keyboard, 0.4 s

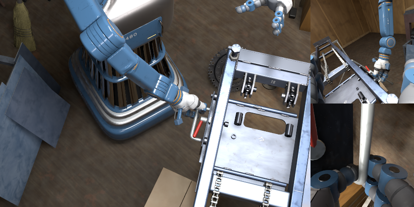R 135 1597 673, 65 76 -8, -74 65 19, 1, tips 0 -14 115, 16 10 119, -17 9 119. L 311 1287 853, -70 8 -71, -66 32 68, 115, tips 0 72 116, 15 -71 117, -15 -71 117. Camera 2314, -1 92 40, 100 1 0

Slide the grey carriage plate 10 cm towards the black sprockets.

R> d10 w41 x1 thumb 0 -1 1
